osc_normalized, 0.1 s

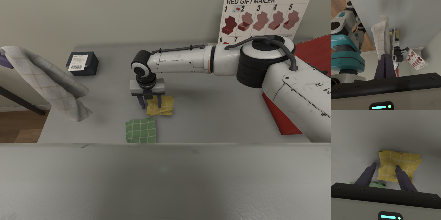R 453 66 14, 1 0 -100, 6 -100 0, 66. L 359 330 370, 4 -71 -71, 100 6 0, 2. Base. Head 0 62. Camera 134 0 565, 47 0 -88, 0 -100 0

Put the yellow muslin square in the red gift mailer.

[-0.001, -0.008, 0.000, 0.000, 0.000, 0.000, 0.17, 0.000, 0.000, 0.000, 0.000, 0.000, 0.000, 1.00, 0.000, 0.000, 0.000, 0.000, 0.000]
